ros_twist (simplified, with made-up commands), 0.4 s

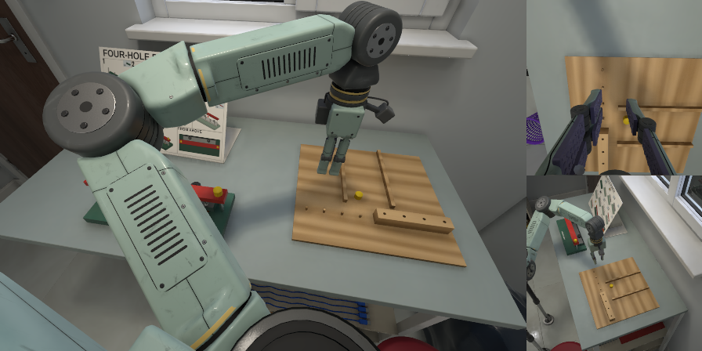R 623 64 159, -1 0 -100, 96 28 -1, 32. Base. Camera 228 35 504, 62 30 -73, 43 -90 0

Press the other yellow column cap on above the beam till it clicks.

twist: {linear: {x: 0.116, y: -0.171, z: -0.094}, angular: {x: 0.00, y: 0.00, z: 0.00}}
gripper: {position: 0.032}
cmd_vel: {linear: {x: 0.000, y: 0.000}, angular: {z: 0.000}}
